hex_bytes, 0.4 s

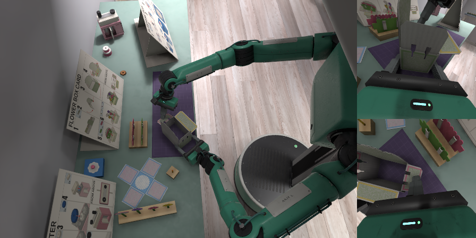R -101 1108 580, -17 91 -37, -91 0 42, 0. L 1 1153 465, -63 33 71, 75 0 67, 81. Base. Camera 1989, -2 89 45, 100 2 0

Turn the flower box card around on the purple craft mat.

7D17F3873800800800FF28008008008008008004FE800800800
